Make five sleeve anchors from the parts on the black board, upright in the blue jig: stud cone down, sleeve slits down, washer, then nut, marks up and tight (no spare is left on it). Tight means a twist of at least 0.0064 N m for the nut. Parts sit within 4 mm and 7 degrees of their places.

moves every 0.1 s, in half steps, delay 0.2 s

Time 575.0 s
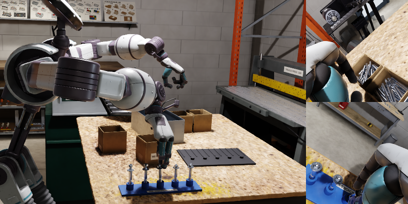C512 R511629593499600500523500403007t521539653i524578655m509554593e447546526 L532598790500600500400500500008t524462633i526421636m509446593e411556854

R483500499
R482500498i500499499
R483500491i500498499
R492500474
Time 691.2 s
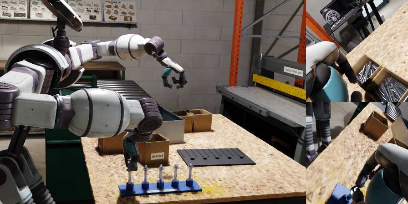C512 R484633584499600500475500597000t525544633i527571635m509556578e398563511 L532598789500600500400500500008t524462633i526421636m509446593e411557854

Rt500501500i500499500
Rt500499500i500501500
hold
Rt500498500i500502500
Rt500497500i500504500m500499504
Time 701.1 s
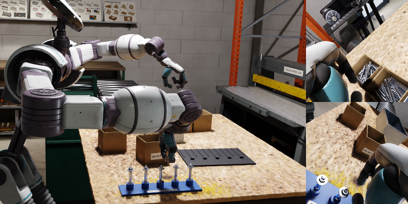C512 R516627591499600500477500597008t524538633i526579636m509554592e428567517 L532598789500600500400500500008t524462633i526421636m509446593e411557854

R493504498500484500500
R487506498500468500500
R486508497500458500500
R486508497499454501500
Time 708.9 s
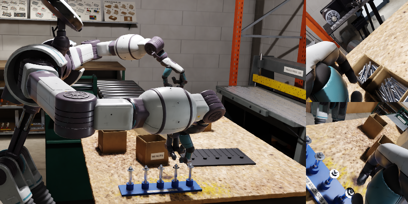C512 R526629594500600500435500576009t524538633i526579636m509555593e449571526 L532598789500600500400500500008t524462633i526421636m509446593e411557854

R494520500499470501500e521502513
R499526501499488501500e512502507
R500518500
hold
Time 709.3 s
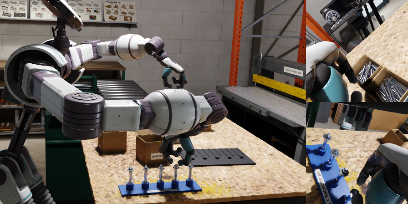C512 R524632593500600500419499559009t524538633i526579636m509555593e453572528 L532597789500600500400500500008t524462633i526421636m509446593e411557854

hold
hold
Rt500502500i500498500
Rt500505500i501494500
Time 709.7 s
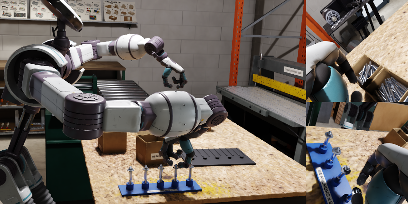C512 R524633593499600500419500559009t524538633i526579636m509555593e453572528 L532597789500600500400500500008t524462633i526421636m509446593e411557854

hold
Rt500504500i501494500
Ri500494500
Rt499503500i500495500
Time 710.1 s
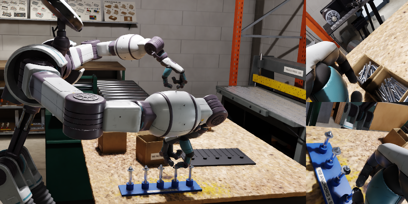C512 R524633593499600500419500559001t525542633i527573636m509555593e453572528 L532598789500600500400500500008t524462633i526421636m509446593e411557854

Rt500499499i500499499
Rt500501498i500498498m500500499
Rt501504497i501496497m500499496
Rt501505497i501495497
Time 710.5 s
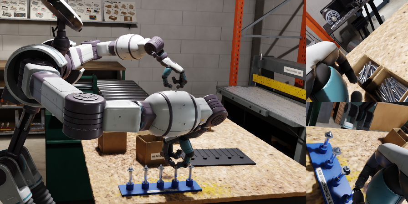C512 R524633593499600500419500559000t524542633i527570636m509555593e453572528 L532598789500600500400500500008t524462633i526421636m509446593e411557854

Rt501505498m500500496
R504500502500502500500t501506498i501494498m500500496
R508500503500504500500m500500496
R508500503500510500500m500500496
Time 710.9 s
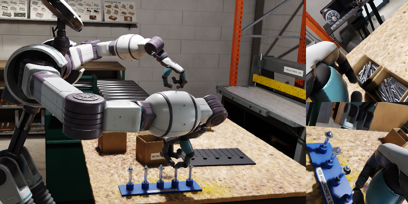C512 R524633593499600500420500560000t524542633i527570635m509554588e453572529 L532598789500600500400500500008t524462633i526421636m509446593e411557854

R507500502500514500500
R506500500500522500500m500500496
R506502500500530500500
R506502500501534499500i501494497m500500496
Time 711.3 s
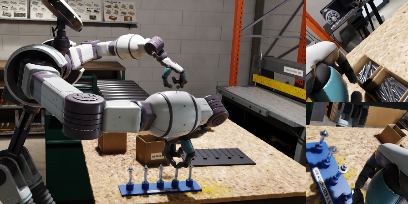C512 R525633594499600500424499566000t525542633i527570636m509554584e453572528 L532598789500600500400500500008t524462633i526421636m509446593e411557854

R507500499501534499500
R507500499500536500500m500501498
R506502500500534500500e472492485
R504502499501526499500
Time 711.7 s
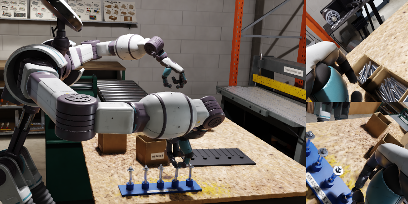C512 R526633594499600500442500582000t525543633i527570636m509554579e448572526 L532597789500600500400500500008t524462633i526421636m509446593e411557854

R503500500501516499500
R499502499501508499500
R493502496
R490502495
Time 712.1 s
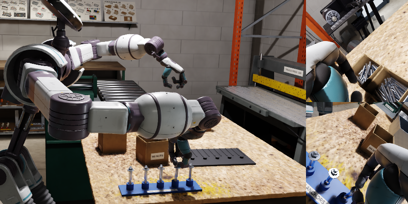C512 R526633594499600500457500590000t525542633i527570636m509555579e444571523 L532598789500600500400500500008t524462633i526421636m509446593e411557854

R490502498
hold
hold
hold
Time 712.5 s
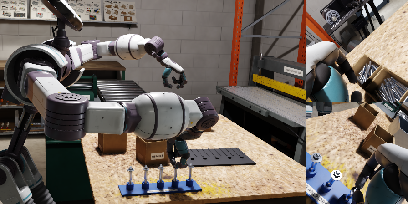C512 R524633593500600500457500590000t525542633i527570636m509555579e442571522 L532598789500600500400500500008t524462633i526421636m509446593e411557854

Rt500504498i501495497
Rt500501499i500498499
R500500500t500499500i500501500
hold
Rt500499500i500502500
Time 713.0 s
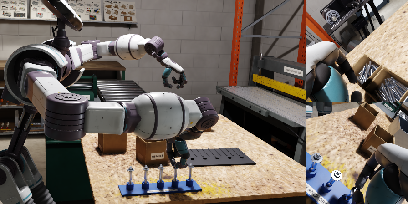C512 R524633593499600500457500590001t525542633i527570636m509555579e442571522 L532598789500600500400500500008t524462633i526421636m509446593e411557854

Rt500498500i500502500m500500501
Rt500496500i499506500m500499506
Rt500495500i499507499m500498509
Rt499497500m500499509
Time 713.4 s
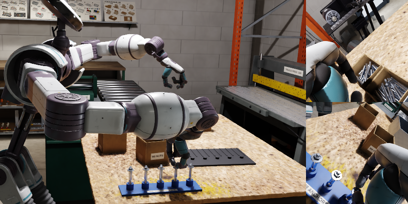C512 R524633593499600500457500590003t525540633i527573636m509555579e442571522 L532598789500600500400500500008t524462633i526421636m509446593e411557854

Rt499500500m500500507
Rm500501505
hold
hold
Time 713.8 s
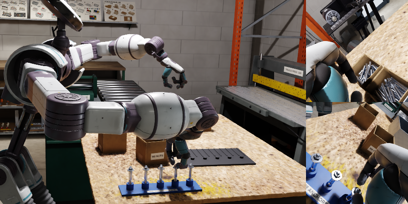C512 R524633593500600500457500590008t524538633i526579635m509554591e442571522 L532598789500600500400500500008t524462633i526421636m509446593e411557854

R500496500
R500488500
R503476500500502500500
R511468503500504500500
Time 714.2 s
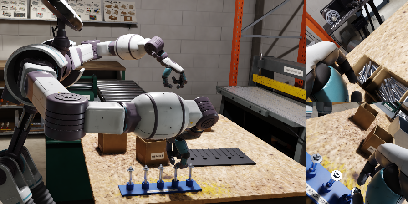C512 R524632593500600500457500590008t524538633i526579635m509554592e442571522 L532598789500600500400500500008t524462633i526421636m509446593e411557854

R535474508500512500500
R560488515499520501500e536498518
R567498516499522501500e542498521
R560500515500520500500e533498518
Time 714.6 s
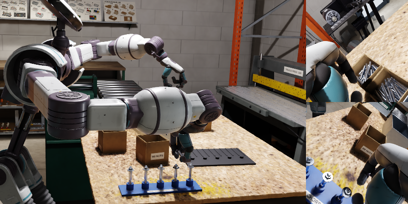C512 R531627595499600500465500594008t524538633i526579635m509554592e446570524 L532597789500600500400500500008t524462633i526421636m509446593e411557854

R546500511501516499500
R534498507500510497500
R516500502500506497500
hold
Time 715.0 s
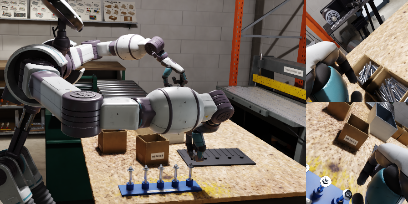C512 R542627597499600500476500597008t524538633i526579635m509554592e453570528 L532598789500600500400500500008t524462633i526421636m509446593e411557854

R500500500
R501500501500500500500
R497502500500498500500
R483510497500484500500
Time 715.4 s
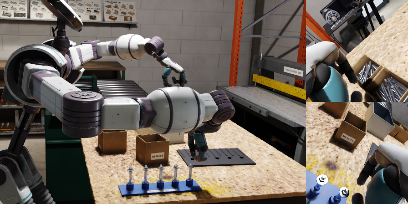C512 R542627597499600500477500597008t524538633i526579635m509554592e452570528 L532597789500600500400500500008t524462633i526421636m509446593e411557854

R471520492500470500500
R476528495500474500500
R489530497
R497520500
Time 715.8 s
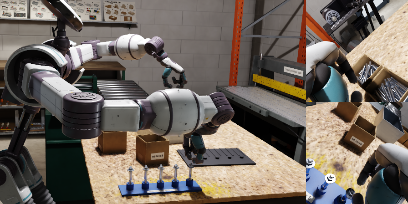C512 R538631597500600500463500593008t524538633i526579635m509554592e452572528 L532598789500600500400500500008t524462633i526421636m509446593e411557854

R500508500499500501500
hold
hold
Rt500501500i500498500
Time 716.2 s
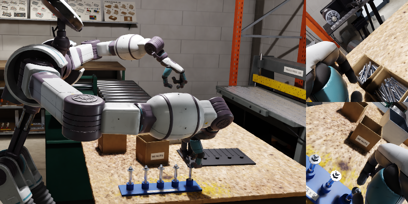C512 R538633596499600500462500592008t524538633i526579635m509554592e453573528 L532598789500600500400500500008t524462633i526421636m509446593e411557854

Rt500505500i500495500
hold
Ri500495500
Rt500502500i500495500
Rt500503500i501495500
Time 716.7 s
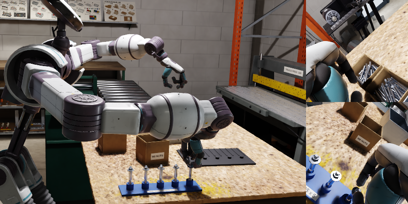C512 R538633596499600500462500592002t524542633i527575635m509554592e453573528 L532598789500600500400500500008t524462633i526421636m509446593e411557854

Rt500503500i501495500
Rt500500499i500499499
Rt500502498i500497498m500500499
Rt501504497i501496497m500499496
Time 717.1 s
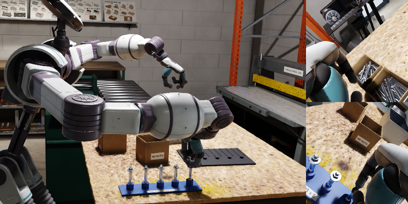C512 R538633596499600500462500592000t524543634i527571636m509554592e453573528 L532598789500600500400500500008t524462633i526421636m509446593e411557854

Rt501505497i501495497
R504500502500502500500t501506497i501494497m500500496
R507500502500504500500m500500496
R508500503500510500500m500500496
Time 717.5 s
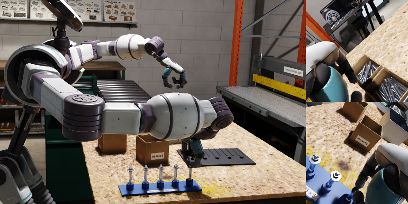C512 R538633596499600500462500592000t524543633i527571635m509554589e453573528 L532598789500600500400500500008t524462633i526421636m509446593e411557854

R507500502500514500500m500500496
R506500500500522500500e485492490
R504500499501530499500m500500496
R504500499501534499500
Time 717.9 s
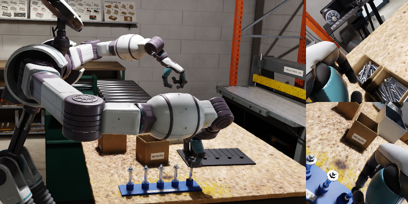C512 R539633597499600500468500595000t524543633i527571635m509554584e452573528 L532598789500600500400500500008t524462633i526421636m509446593e411557854

R504500499501534499500
R506500500501536499500t500505498i501495498m500501498
R503500500500534500500t500504499i501497499m500502499
R501500499500524500500t500503499m500501501
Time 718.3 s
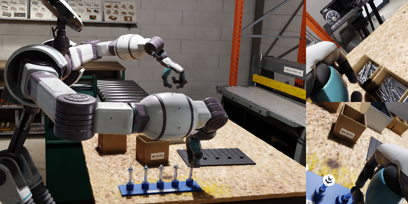C512 R540633597499600500494500600000t525543633i527571635m509554580e445572524 L532597789500600500400500500008t524462633i526421636m509446593e411557854

R500500500501516499500m500500503
R496502498
R490502498m500500502
R490502498
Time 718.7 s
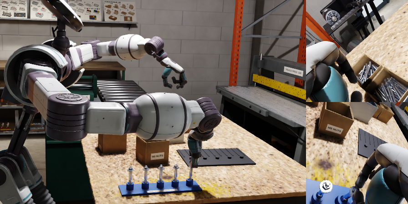C512 R540633597499600500511500599000t524543633i528571636m509555581e442571522 L532598789500600500400500500008t524462633i526421636m509446593e411557854

R492502497t500504498
Ri500496498m500500499
Rt500505498m500500498
R500500500m500500497
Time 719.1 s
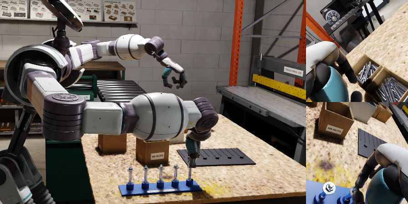C512 R538633596499600500510500599000t524543633i528570636m509555583e440571521 L532598789500600500400500500008t524462633i526421636m509446593e411557854

Ri501495498
Rt500506498m500501498
Rt500504498i500496498
Rt500501499i500499499m500500501
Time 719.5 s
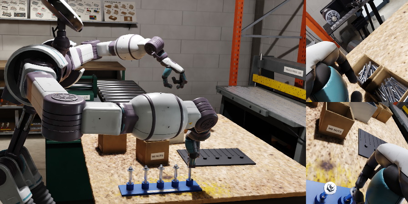C512 R538633596499600500510500599000t524543634i527570636m509555580e440571521 L532598789500600500400500500008t524462633i526421636m509446593e411557854

Rt500499500i500501500
hold
Rt500498500
Rt500498500i500503500m500499501
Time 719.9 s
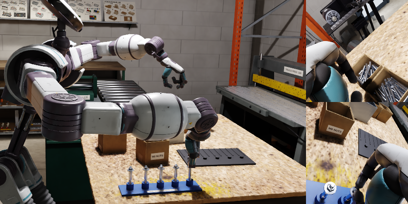C512 R538633596499600500510500599001t524542634i527571636m509555580e440571521 L532598789500600500400500500008t524462633i526421636m509446593e411557854

Rt500495500i499506500m500499505
Ri499507500m500500507
Rt500498500m500500508
Rm499500507
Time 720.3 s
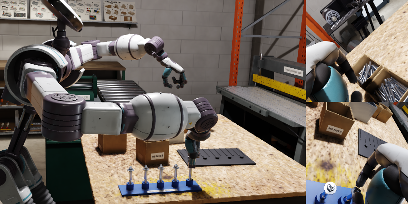C512 R538633596499600500510500599006t524539633i527575636m509554583e440571521 L532598789500600500400500500008t524462633i526421636m509446593e411557854

hold
Rm500500503
R500498500
R500496500m500500501e500490500
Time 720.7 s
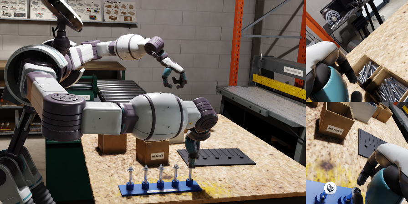C512 R538633596499600500510500599009t524538633i526579636m508554592e440571521 L532598789500600500400500500008t524462633i526421636m509446593e411557854

R499490499
R493476498500498500500
R482466495500492500500
R455472490500480500500
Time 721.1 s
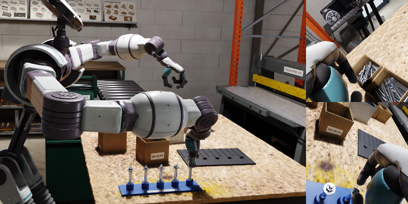C512 R537631596499600500510500600008t524538633i526579636m508554593e440570521 L532598789500600500400500500008t524462633i526421636m509446593e411557854

R427488484499468501500
R419500480499466501500
R427500484501468501500
R444502487501476501500
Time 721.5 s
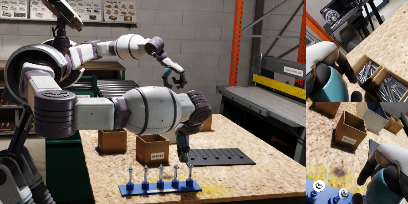C512 R525627593500600500491500600008t524538633i526579636m508554593e433569518 L532598789500600500400500500008t524462633i526421636m509446593e411557854

R462502492500482503500
R480500497
hold
hold
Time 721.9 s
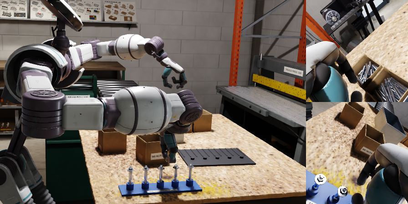C512 R516627591500600500477500597008t524538633i526579636m508554593e428568517 L532598789500600500400500500008t524462633i526421636m509446593e411557854

hold
R482510495500514500500
R468520492500524500500
R471528492500520500500
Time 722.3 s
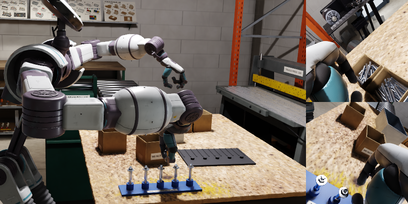C512 R516627591499600500478500598008t524538633i526579636m508554593e428568517 L532598789500600500400500500008t524462633i526421636m509446593e411557854

R485530495500510500500
R499522499
hold
hold
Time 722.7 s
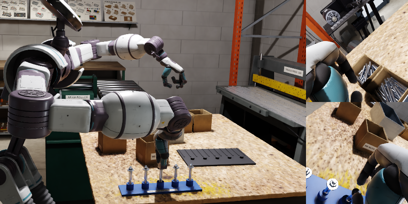C512 R511633590499600500490500600008t524538633i526579636m508554593e420568514 L532597789501600500400501500008t524462633i526421636m509446593e411557854

hold
Rt500502500i500498500
Rt500505500i501494500
hold
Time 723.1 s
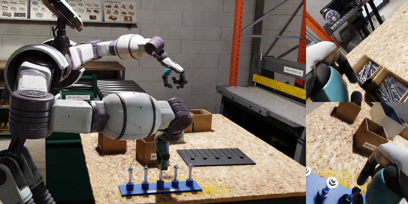C512 R511633590499600500490500600008t524538633i526579636m508554593e420568514 L532598789500600500400500500008t524462633i526421636m509446593e411557854

Ri501494500
Rt500503500i501494500
Ri501495500
Rt500499499i500499499
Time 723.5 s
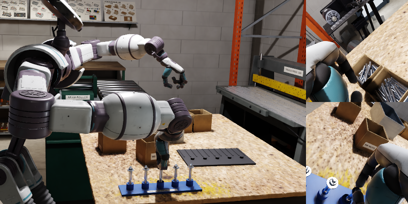C512 R511633590499600500490500600000t524543634i527571636m508554593e420568514 L532598789500600500400500500008t524462633i526421636m509446593e411557854

Rt500501498i500498498m500500499
Rt500504497i500496497m500500496
Rt501505498
Rt501506498i501495498m500500496
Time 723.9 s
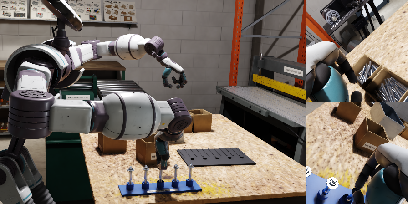C512 R511633590499600500490500600000t524542633i527570635m508554591e420568514 L532598789500600500400500500008t524462633i526421636m509446593e411557854

R503500500500502500500m500500496
R507500502500506500500m500500496
R508500503501510499500i501494497m500500496
R507500502501516499500
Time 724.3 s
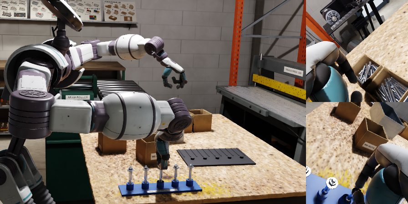C512 R512633590499600500492500600000t524542633i527570636m508554586e420568514 L532598789500600500400500500008t524462633i526421636m509446593e411557854

R506500500500522500500m500500496
R504500499499528499500
R504500499499534499500m500500497
R504500499501536499500m500501498
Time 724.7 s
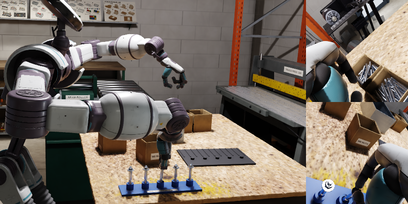C512 R512633590499600500508500600000t524542633i527570636m508554581e417568514 L532597789500600500400500500008t524462633i526421636m509446593e411557854

R504500499501536499500
R503502500501534499500
R503502500500524500500t500504498i501496498m500501499
R500502500500514500500i500497498m501500500
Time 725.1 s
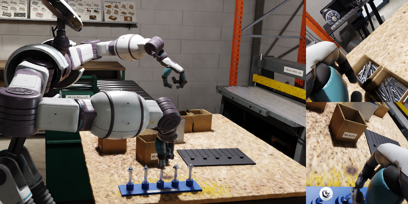C512 R513633590499600500533500594000t525542633i527570636m508555579e411566512 L532597789500600500400500500008t524462633i526421636m509446593e411557854

R496502498t500503499i500498499m500500502
R492502497i500497499m500499503
R490500498500502500500m500499503
R490500498
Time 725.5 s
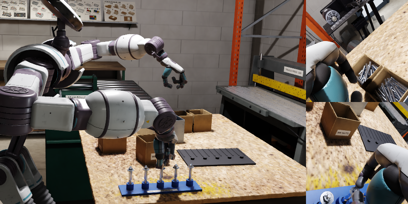C512 R512633590499600500539500592000t525542633i527570636m509555581e408566512 L532598789500600500400500500008t524462633i526421636m509446593e411557854

Rm500500502
hold
R500502500
hold
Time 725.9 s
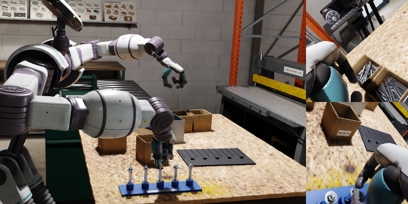C512 R511633590499600500540500592000t525542633i527570636m509555583e407565512 L532598789500600500400500500008t524462633i526421636m509446593e411557854

Rt500502499i501498499
Rt500501500i500499500
Rt500499500i500501500
hold
Rt500498500i500501500
